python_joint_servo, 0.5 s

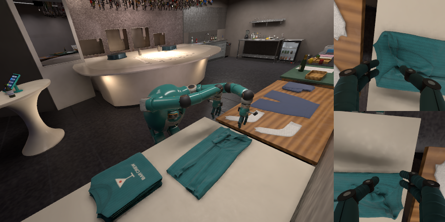R joints 138 2 -73 62 103 -94 -14, 381 238 130, 0 0 -100, -24 97 0, 44, tips 0 -31 145, 12 30 146, -12 30 147. L joints 114 71 -68 82 -83 100 -38, 586 286 131, -1 1 -100, 24 -97 -1, 44, tips 0 31 145, 12 -30 147, -12 -30 146. Torso joints 360. Base. Camera 1095 -640 788, -76 44 -48, 53 84 -6
right.servo_j([2.412, 0.039, -1.280, 1.083, 1.803, -1.633, -0.237])
right.gripper.move(0.044)
right.move_thumb(0.000, -0.031, 0.145)
right.move_index(0.012, 0.030, 0.146)
right.move_middle(-0.012, 0.030, 0.147)
left.servo_j([1.985, 1.241, -1.185, 1.423, -1.443, 1.746, -0.669])
left.gripper.move(0.044)
left.move_thumb(0.000, 0.031, 0.145)
left.move_index(0.012, -0.030, 0.147)
left.move_middle(-0.012, -0.030, 0.146)
torso.move(0.360)
base.move(0.000, 0.000, 0.000)

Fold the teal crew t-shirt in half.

right.servo_j([2.412, 0.037, -1.281, 1.079, 1.803, -1.633, -0.240])
left.servo_j([1.985, 1.241, -1.185, 1.421, -1.443, 1.745, -0.671])
base.move(0.012, 0.021, -0.017)
